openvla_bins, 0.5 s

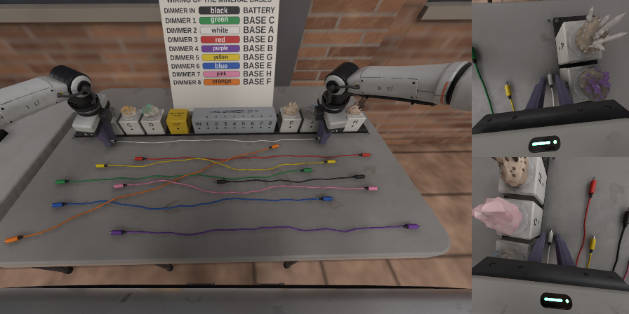R 317 -75 677, 21 45 87, 1 88 -47, 26. L -458 -63 668, -23 46 86, -2 -88 47, 26. Base. Head 0 53. Camera 510, 0 -61 -79

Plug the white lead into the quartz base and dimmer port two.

128 128 128 127 128 128 0 128 128 128 128 128 128 0 128 128 128 128 128
